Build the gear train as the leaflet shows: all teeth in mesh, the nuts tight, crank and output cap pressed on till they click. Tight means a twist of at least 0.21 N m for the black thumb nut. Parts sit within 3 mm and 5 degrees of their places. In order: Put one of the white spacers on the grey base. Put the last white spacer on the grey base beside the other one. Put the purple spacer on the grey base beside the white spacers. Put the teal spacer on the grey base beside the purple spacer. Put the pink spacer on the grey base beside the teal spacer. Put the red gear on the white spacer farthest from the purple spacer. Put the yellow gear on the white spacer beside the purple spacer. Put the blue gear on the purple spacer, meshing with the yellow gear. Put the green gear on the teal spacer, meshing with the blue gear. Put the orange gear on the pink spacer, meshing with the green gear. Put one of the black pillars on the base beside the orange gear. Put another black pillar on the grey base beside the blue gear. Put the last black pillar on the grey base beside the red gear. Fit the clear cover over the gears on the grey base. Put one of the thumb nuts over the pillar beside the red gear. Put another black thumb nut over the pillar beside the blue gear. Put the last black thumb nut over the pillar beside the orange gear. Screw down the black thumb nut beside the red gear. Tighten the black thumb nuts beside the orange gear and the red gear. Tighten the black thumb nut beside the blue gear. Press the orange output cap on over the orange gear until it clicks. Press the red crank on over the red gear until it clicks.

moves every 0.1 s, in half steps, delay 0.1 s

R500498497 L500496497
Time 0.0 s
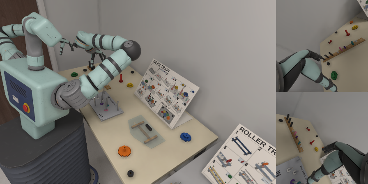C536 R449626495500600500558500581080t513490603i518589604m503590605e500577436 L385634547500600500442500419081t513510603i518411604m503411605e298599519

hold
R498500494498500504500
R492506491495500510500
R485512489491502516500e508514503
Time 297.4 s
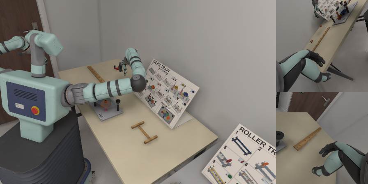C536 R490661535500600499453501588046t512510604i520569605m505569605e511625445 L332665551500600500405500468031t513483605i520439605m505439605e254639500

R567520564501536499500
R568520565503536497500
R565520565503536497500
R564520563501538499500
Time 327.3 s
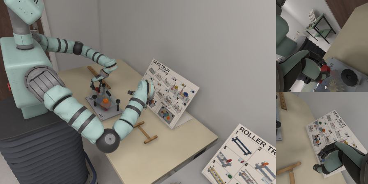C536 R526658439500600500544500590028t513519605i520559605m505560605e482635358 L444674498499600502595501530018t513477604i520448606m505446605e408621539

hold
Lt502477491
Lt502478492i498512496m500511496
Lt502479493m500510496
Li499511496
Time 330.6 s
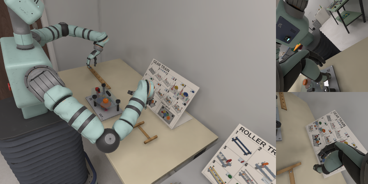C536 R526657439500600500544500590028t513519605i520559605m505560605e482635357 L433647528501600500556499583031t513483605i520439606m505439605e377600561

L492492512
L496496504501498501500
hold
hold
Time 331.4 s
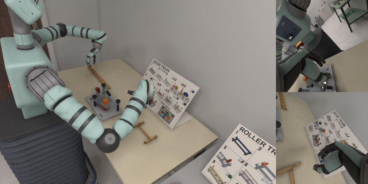C536 R526657439500600500544500590028t513519605i520559605m505560605e482635357 L432646530501600501552499585031t513483605i520439606m505439605e376600561

hold
hold
hold
hold
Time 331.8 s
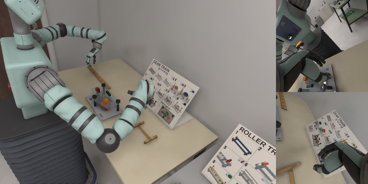C536 R526657439500600500544500590028t513519605i520559605m505560605e482635357 L432646530501600501552499585031t513483605i520439606m505439605e376600561

done
